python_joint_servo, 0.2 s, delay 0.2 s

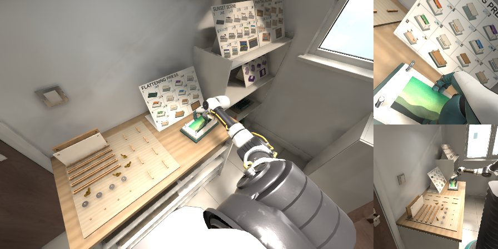R joints 17 44 71 54 -58 -21, 490 -538 60, 0 0 -100, 100 9 0, 60, tips 15 11 124, 24 84 126, 6 88 125, -10 42 58, -22 41 52. Torso joints 424. Base. Head -40 46. Camera 55 -57 707, 53 -44 -72, -64 -77 0
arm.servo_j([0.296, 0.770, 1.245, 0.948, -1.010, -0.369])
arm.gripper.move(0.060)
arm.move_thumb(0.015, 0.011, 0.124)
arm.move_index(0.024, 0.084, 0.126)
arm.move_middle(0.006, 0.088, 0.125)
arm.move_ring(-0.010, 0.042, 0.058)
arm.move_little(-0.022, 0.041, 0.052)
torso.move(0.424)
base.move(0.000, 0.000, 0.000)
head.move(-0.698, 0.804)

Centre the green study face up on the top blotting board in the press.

arm.servo_j([0.303, 0.756, 1.218, 0.943, -0.995, -0.390])
arm.gripper.move(0.056)
arm.move_thumb(0.015, 0.010, 0.124)
arm.move_index(0.024, 0.084, 0.125)
arm.move_middle(0.006, 0.083, 0.125)
arm.move_ring(-0.010, 0.040, 0.066)
arm.move_little(-0.021, 0.039, 0.059)
